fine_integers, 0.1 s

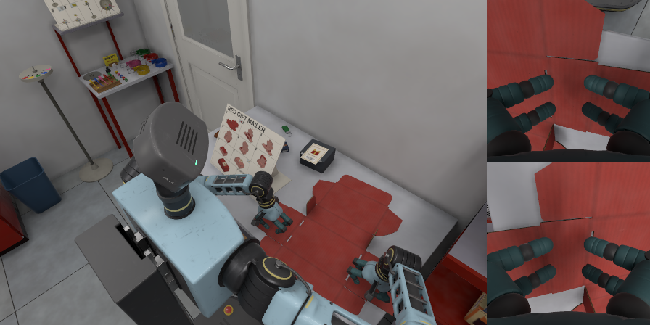R 394 -338 40, -1 26 -97, -8 96 26, 30, tips 19 -23 109, 19 23 109, -19 23 109, -19 -23 109. L 362 -6 39, 4 -26 -97, -9 96 -26, 30, tips 18 23 109, 19 -23 109, -19 -23 109, -19 23 109. Base. Camera -94 -413 991, 46 55 -70, 71 -70 -8
39435,-33817,4010,1298,-31093,-4082,2985,1856,-2311,10896,1857,2294,10892,-1857,2310,10901,-1857,-2302,10889,36247,-575,3925,-1527,30859,-4084,2952,1820,2272,10908,1857,-2300,10875,-1857,-2300,10875,-1857,2337,10872,0,0,0

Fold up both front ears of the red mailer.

34320,-35804,2534,1432,-31117,-3667,3046,1857,-2296,10888,1857,2269,10908,-1857,2334,10912,-1857,-2278,10958,30785,522,2488,-1565,31084,-3568,2998,1819,2268,10914,1857,-2321,10885,-1857,-2321,10885,-1857,2403,10929,-5,15,0
